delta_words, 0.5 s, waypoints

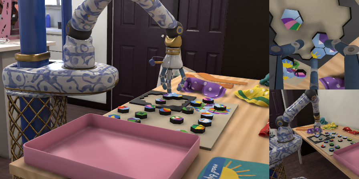R 169 320 1317, 1 100 1, 32 -1 95, 51, tips 0 -34 147, 29 17 147, -29 17 147. Base. Camera 382, 1 24 97, 100 -3 0

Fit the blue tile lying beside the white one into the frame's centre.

R right 50 up 5 near 107 tipnear 1 ccw 40 open 1t500499499i500501500m500500500 B500500500
